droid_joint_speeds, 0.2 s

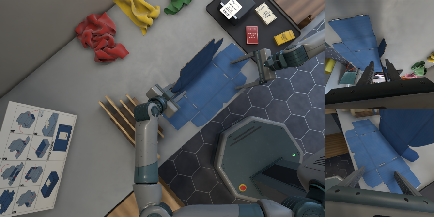R joints 75 33 -98 119 52 -45 29, 541 34 779, 25 59 -77, 92 -39 0, 110. L joints 81 65 -92 96 122 -55 119, 613 305 852, 14 -65 -75, 98 22 -1, 42. Torso joints 624. Base. Camera 492 464 1858, 9 -6 -99, -52 -85 0

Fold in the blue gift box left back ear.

[0.00, 0.00, 0.00, 0.00, 0.00, 0.00, 0.00, 0.14, 0.23, 0.08, -0.07, -0.10, -0.31, -0.28, 0.04, 0.67, -0.001, 0.000, 0.000, 0.00]
